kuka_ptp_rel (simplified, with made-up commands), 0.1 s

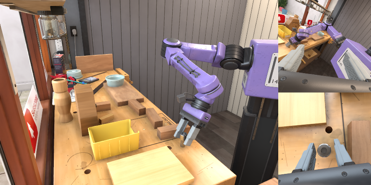R joints 138 79 30 128 32 87 67, 468 -388 936, 39 -31 -87, -63 -77 0, 45. L joints 141 57 45 109 46 -83 124, 399 93 1256, -34 -94 -7, -91 31 27, 94. Torso joints 757. Camera 1060 -315 1346, -86 -36 -37, -38 92 -1

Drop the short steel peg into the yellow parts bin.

R: PTP_REL {A1 -0.02, A2 0.01, A3 0.01, A4 -0.15, A5 0.09, A6 -0.12, A7 -0.08}
R: GRIP(22.9)
L: PTP_REL {A1 -0.04, A2 -0.10, A3 0.03, A4 -0.05, A5 0.03, A6 0.04, A7 -0.03}
